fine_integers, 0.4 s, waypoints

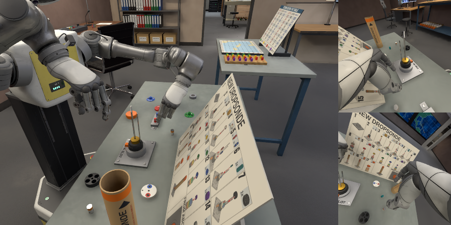R 554 -249 294, 0 0 -100, 100 0 0, 40, tips 12 11 134, 17 87 136, 6 47 80, -11 43 71. L 599 37 133, -40 -6 -91, -17 99 1, 27, tips 14 -21 134, 16 -81 135, 7 -47 80, -11 -44 71. Base. Camera 933 -574 566, -37 77 -52, 90 43 -1
55410,-24888,29358,-22182,-22199,10,3970,1214,1121,13385,1664,8728,13559,626,4693,7981,-1117,4332,7073,59878,3676,13330,2362,-27120,372,2691,1368,-2086,13418,1616,-8111,13546,696,-4683,7995,-1090,-4385,7073,0,0,0

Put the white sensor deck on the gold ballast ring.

55349,-24852,29406,-22209,-22206,11,4260,1163,1008,13389,1664,9128,13559,725,4689,8060,-1117,4332,7173,53707,12611,16253,6116,-26477,1148,2677,1352,-2004,13421,1609,-8094,13547,620,-4676,7948,-1092,-4384,7082,1,-7,0
